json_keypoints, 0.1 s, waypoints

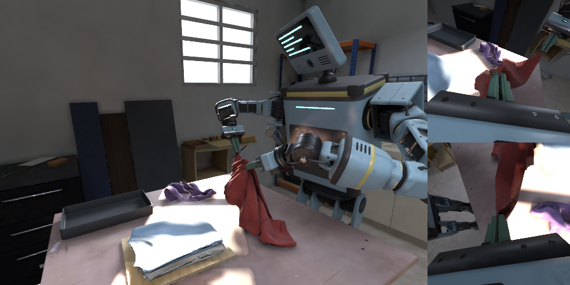R 334 -235 1064, 13 57 -81, 98 -21 1, 3. L 478 7 1084, 17 -88 -44, -98 -19 0, 4. Base. Camera 976 533 1330, -54 -81 -22, -83 56 -2
{"right": {"points": [318.5, -303.4, 1161.4, 323.1, -233.0, 1063.7, 345.6, -237.8, 1064.0]}, "left": {"points": [458.4, 112.9, 1136.3, 466.9, 4.5, 1084.1, 490.0, 8.9, 1084.1]}, "base": [0.0, 0.0, 0.000]}

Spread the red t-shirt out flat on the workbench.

{"right": {"points": [325.9, -300.5, 1173.0, 329.3, -229.9, 1075.2, 354.1, -235.2, 1075.5]}, "left": {"points": [461.7, 120.1, 1143.7, 473.0, 10.6, 1094.8, 492.6, 14.5, 1094.6]}, "base": [0.1, -0.3, 0.001]}
